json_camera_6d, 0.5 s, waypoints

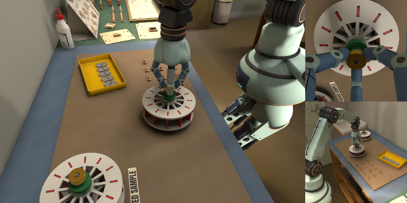R 48 -44 580, 0 75 66, 84 36 -41, 24, tips 0 -20 146, 18 10 146, -17 11 146. Base. Camera 487, 0 -75 -66
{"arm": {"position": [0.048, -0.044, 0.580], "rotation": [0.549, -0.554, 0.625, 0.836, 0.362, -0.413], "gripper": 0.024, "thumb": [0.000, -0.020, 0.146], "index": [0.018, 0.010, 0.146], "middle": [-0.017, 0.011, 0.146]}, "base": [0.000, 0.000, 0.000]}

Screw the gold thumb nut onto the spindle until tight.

{"arm": {"position": [0.049, -0.045, 0.579], "rotation": [0.982, 0.122, -0.142, -0.187, 0.654, -0.733], "gripper": 0.009, "thumb": [0.000, -0.008, 0.141], "index": [0.002, 0.001, 0.138], "middle": [-0.002, 0.000, 0.138]}, "base": [0.000, 0.000, 0.000]}
